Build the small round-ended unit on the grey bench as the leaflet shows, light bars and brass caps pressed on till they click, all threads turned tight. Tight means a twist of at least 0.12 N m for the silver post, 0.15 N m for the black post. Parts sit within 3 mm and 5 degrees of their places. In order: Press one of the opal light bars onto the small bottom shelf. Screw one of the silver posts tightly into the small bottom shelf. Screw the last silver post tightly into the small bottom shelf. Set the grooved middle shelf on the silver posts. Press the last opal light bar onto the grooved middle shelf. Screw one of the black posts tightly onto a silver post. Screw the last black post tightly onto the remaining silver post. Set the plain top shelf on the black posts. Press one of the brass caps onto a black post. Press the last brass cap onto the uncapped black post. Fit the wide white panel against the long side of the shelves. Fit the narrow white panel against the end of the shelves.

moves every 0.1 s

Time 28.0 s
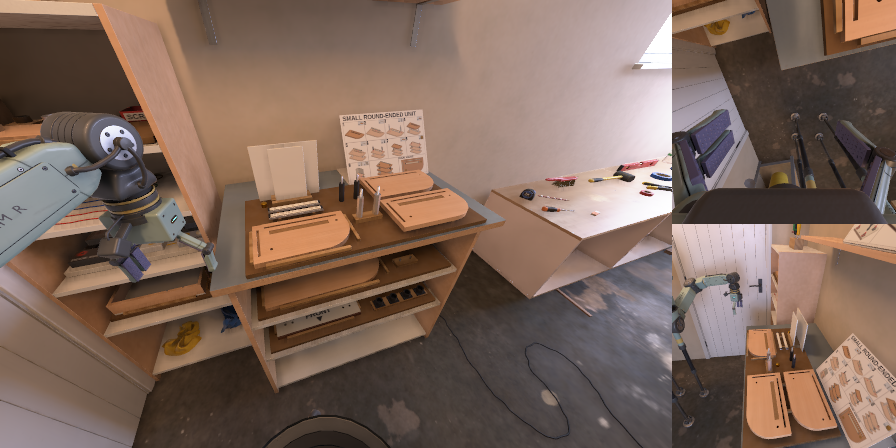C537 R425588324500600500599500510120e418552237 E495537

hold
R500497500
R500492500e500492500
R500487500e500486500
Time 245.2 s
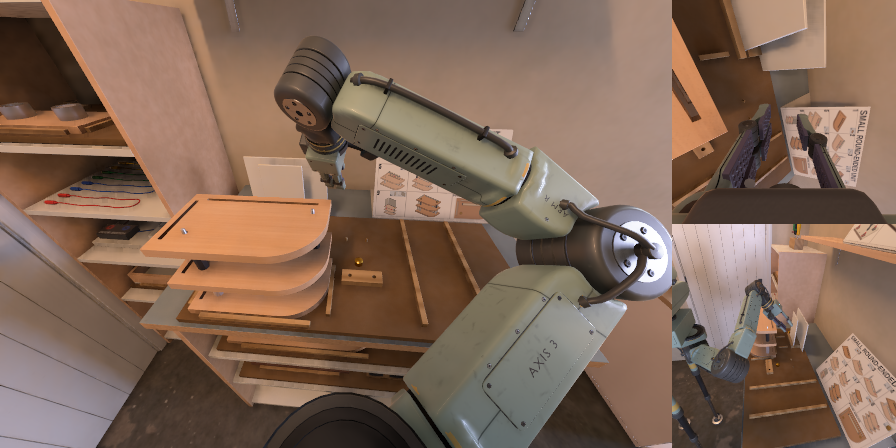C540 R500562364512578561529438573033e570549298 E505540

R447501508487534515500e441466539
R446501508487534516500e439476537
R446501508487534516500e441486533
R446501509488534516500e442492529
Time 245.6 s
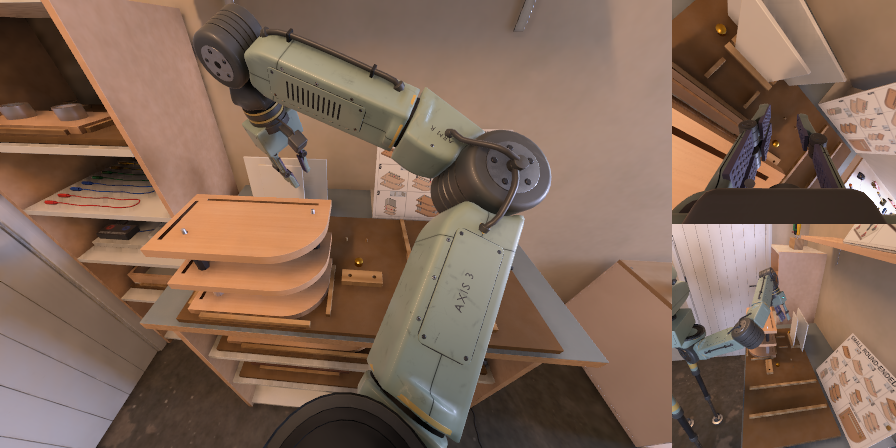C540 R477563368518592535575464556033e544538314 E505540

R446501509488534516500e445498525
R445502509488534516500e446503522
R445502511488534516500e448507519
R448505514489531515500e452510516
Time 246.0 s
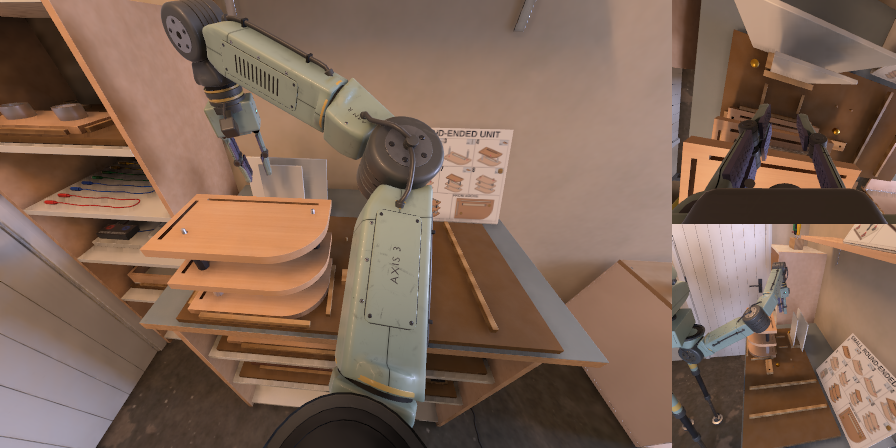C540 R453563371508599510598490515033e520538323 E505540

R455514524492523511500e454514514
R465524533496512505500e456517512
R478532532501505501500e471517510
R488535526505501498500e488515507
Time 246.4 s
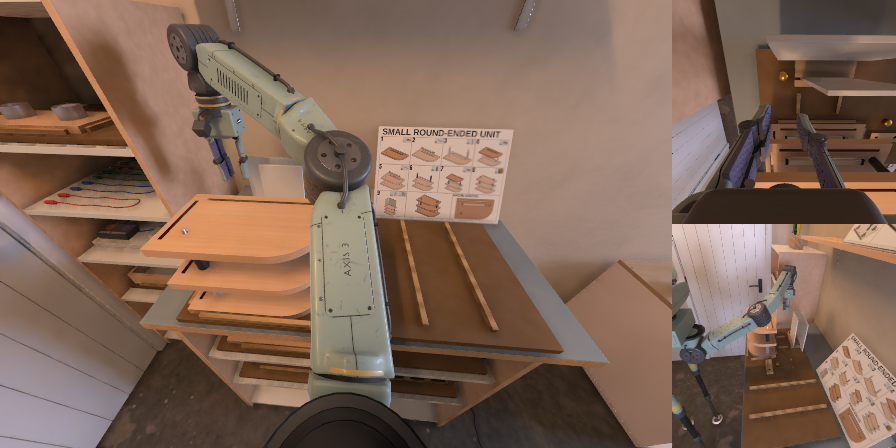C540 R437572383500600501600500492033e501545328 E505540

R496532517508500497500
R500526508508499497500
R502515503
R501505501502500500500
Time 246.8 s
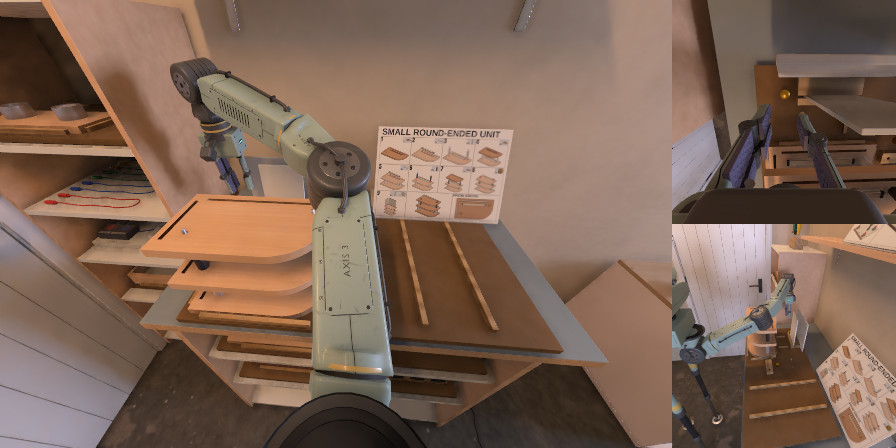C540 R436582387504599509600496492033e503549330 E505540

hold
hold
hold
Re501490495
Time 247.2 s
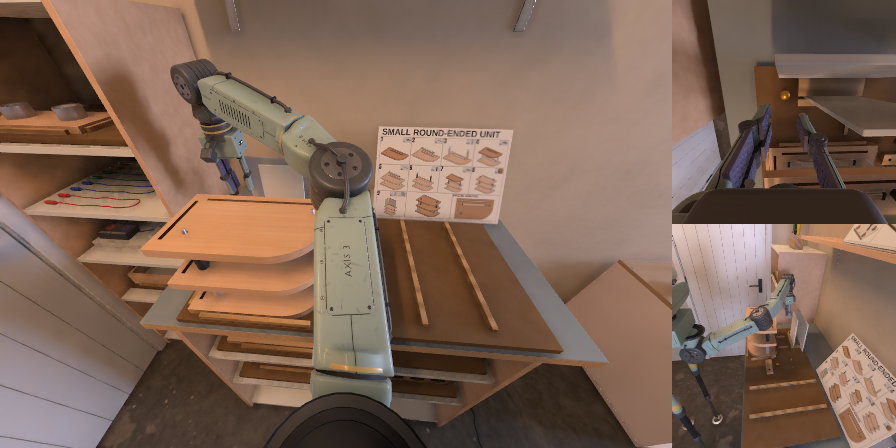C540 R436582387504599510600497492033e503549330 E505540

Re500481491
Re499478489
Re498479489
Re497480489
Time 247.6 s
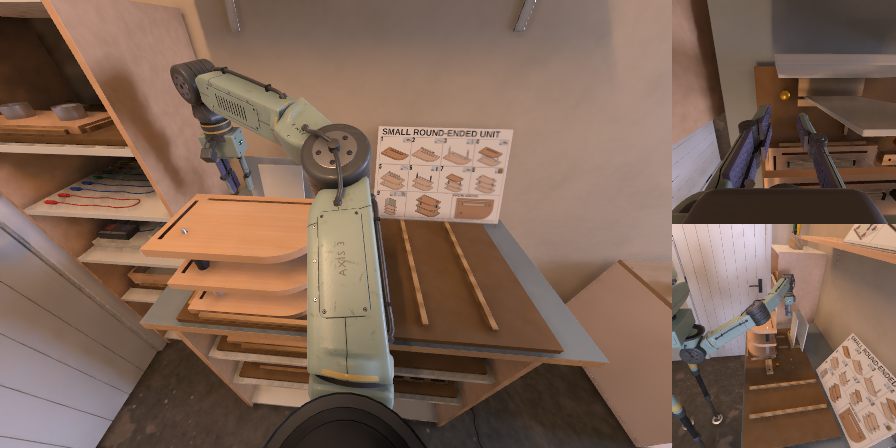C540 R436582387504599510600497492033e503540326 E505540

Re497484491
R500500500
hold
hold
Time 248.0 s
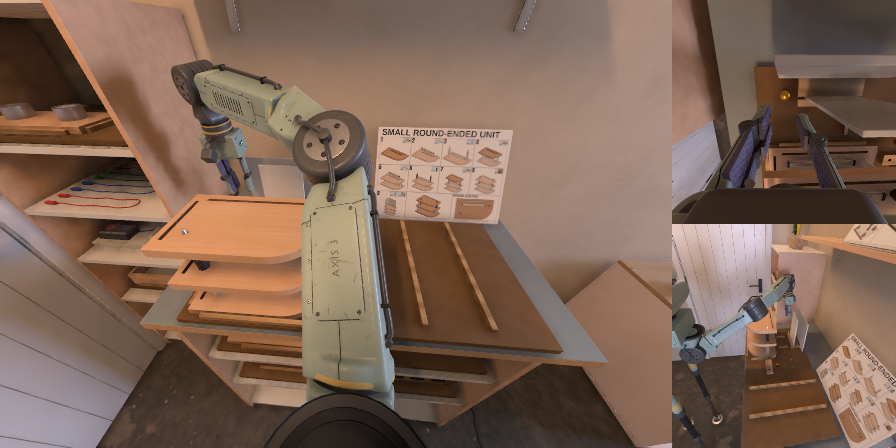C540 R436583387504599510600497492033e502537324 E505540

hold
R501508501
R501518502e507514508
R501527503e510523513
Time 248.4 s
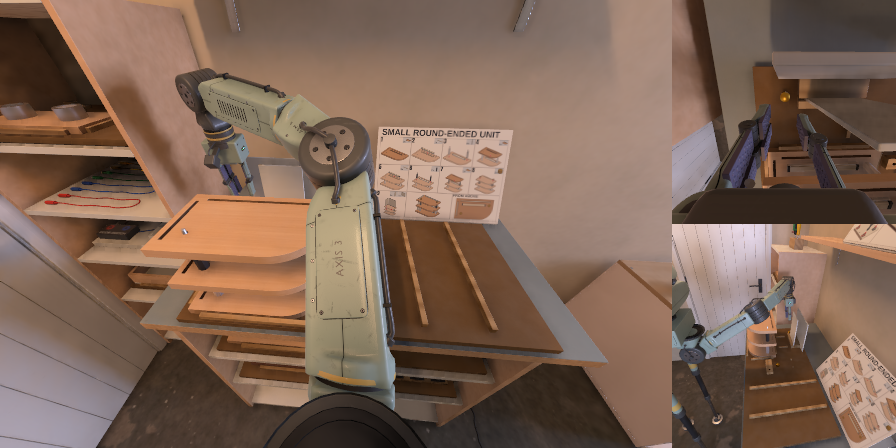C540 R436588388504599510600497492033e503539325 E505540

R502532503e512528514
R502533503e511528513
R502531503
R501525503
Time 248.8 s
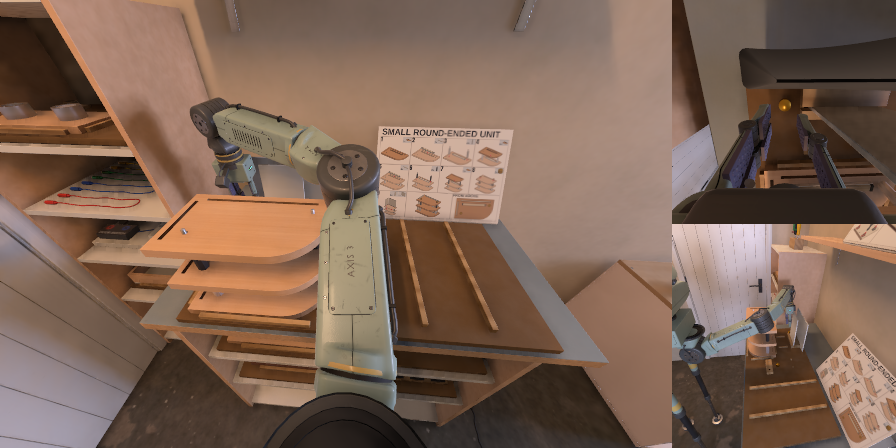C540 R437601389504599510600497492033e508550331 E505540

R501519502
R500509500
hold
hold
hold
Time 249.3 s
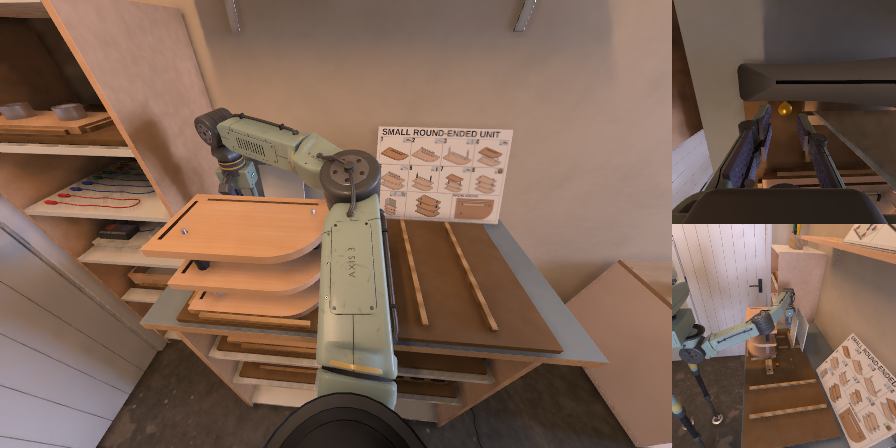C540 R437605389504599510600497492033e508552332 E505540

hold
Re498489496
Re495480492
Re493477490
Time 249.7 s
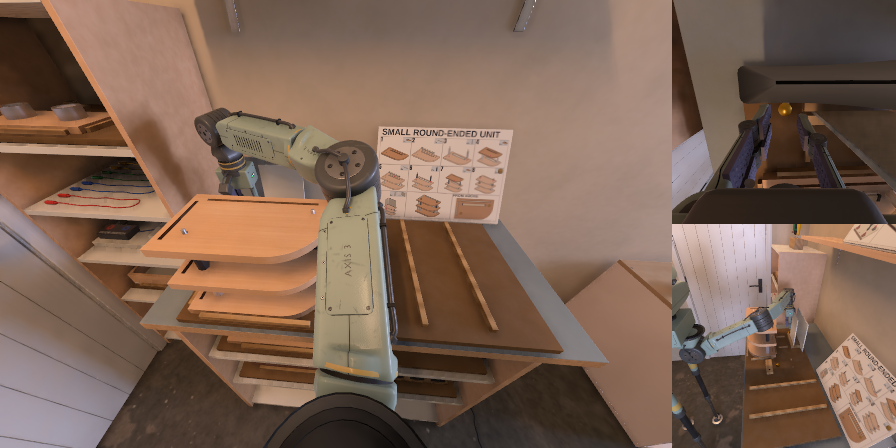C540 R437605389504599510600496492033e508548330 E505540

R500500500e492478490
Re492480490
hold
hold
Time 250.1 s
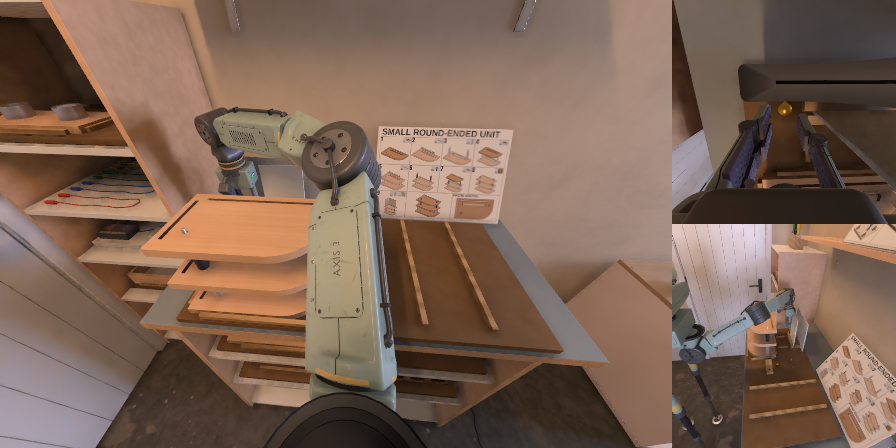C540 R437605389504599510600497492033e505540326 E505540

hold
R500506501
R500512501
R501518502500499500500e505514507
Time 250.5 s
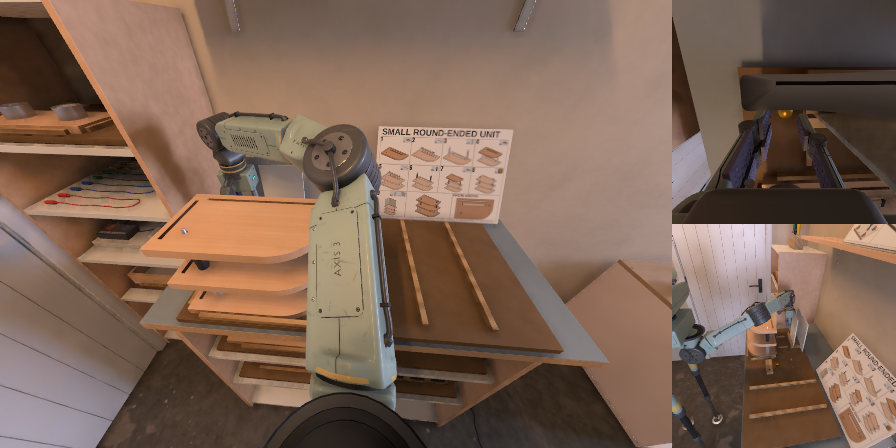C540 R437608390504599510600497492033e505542327 E505540

R501520502e507520510
R501520502e507521510
R500517502e506519508
R500511501e504515506
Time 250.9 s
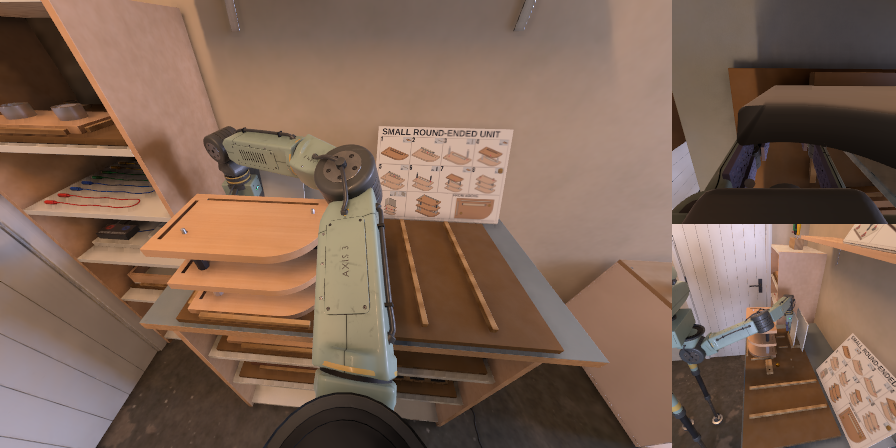C540 R437616390504599510600497493033e508550331 E505540

Re503510504
R500501500
hold
hold
R500500500500500500467
